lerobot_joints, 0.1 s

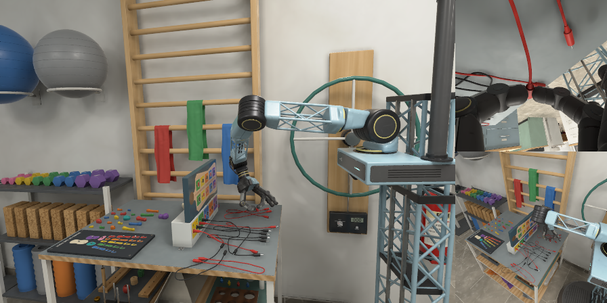R joints -9 79 -55 98 -115 -81 -98, 545 -223 874, -35 38 -86, -89 -41 18, 4, tips 0 -16 158, 30 99 175, 0 11 161, -30 98 175. Torso joints 666. Camera 542 1211 1394, 10 -98 -15, -99 -10 -4
{"j1.pos": -9.2, "j2.pos": 79.4, "j3.pos": -55.5, "j4.pos": 98.0, "j5.pos": -115.3, "j6.pos": -81.0, "j7.pos": -98.3, "grip.pos": 3, "thumb_x.pos": 0.0, "thumb_y.pos": -16.1, "thumb_z.pos": 158.0, "index_x.pos": 30.3, "index_y.pos": 98.7, "index_z.pos": 174.5, "middle_x.pos": 0.0, "middle_y.pos": 11.2, "middle_z.pos": 160.5, "ring_x.pos": -30.3, "ring_y.pos": 97.6, "ring_z.pos": 174.7, "t1.pos": 665.5}

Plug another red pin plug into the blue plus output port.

{"j1.pos": -7.5, "j2.pos": 78.7, "j3.pos": -54.3, "j4.pos": 97.5, "j5.pos": -109.4, "j6.pos": -84.4, "j7.pos": -82.2, "grip.pos": 0, "thumb_x.pos": 0.0, "thumb_y.pos": -1.6, "thumb_z.pos": 149.0, "index_x.pos": 30.3, "index_y.pos": 98.7, "index_z.pos": 174.5, "middle_x.pos": 0.0, "middle_y.pos": -11.3, "middle_z.pos": 146.0, "ring_x.pos": -30.3, "ring_y.pos": 98.7, "ring_z.pos": 174.6, "t1.pos": 665.0}
